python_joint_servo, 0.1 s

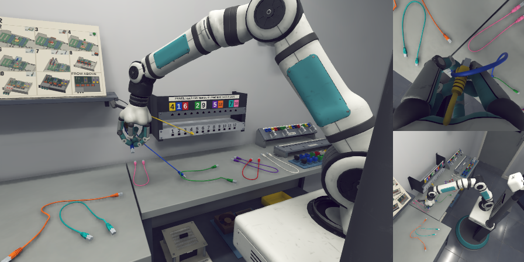R joints -34 26 86 4 54 130, 588 367 1059, 17 18 -97, -12 -97 -20, 4, tips 0 -7 140, -14 5 115, 5 6 137, -6 13 140, 20 7 90. Torso joints 654. Base. Camera -143 448 1308, 87 -40 -27, -41 -91 2
arm.servo_j([-0.590, 0.456, 1.500, 0.066, 0.944, 2.269])
arm.gripper.move(0.004)
arm.move_thumb(0.000, -0.007, 0.140)
arm.move_index(-0.014, 0.005, 0.115)
arm.move_middle(0.005, 0.006, 0.137)
arm.move_ring(-0.006, 0.013, 0.140)
arm.move_little(0.020, 0.007, 0.090)
torso.move(0.654)
base.move(0.000, 0.000, 0.000)

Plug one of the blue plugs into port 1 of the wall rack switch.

arm.servo_j([-0.627, 0.466, 1.463, 0.003, 0.972, 2.286])
arm.gripper.move(0.000)
arm.move_thumb(0.000, 0.008, 0.128)
arm.move_index(-0.019, 0.006, 0.107)
arm.move_middle(-0.002, -0.004, 0.127)
arm.move_ring(-0.002, 0.000, 0.132)
arm.move_little(0.020, 0.007, 0.093)
base.move(0.000, 0.000, 0.002)
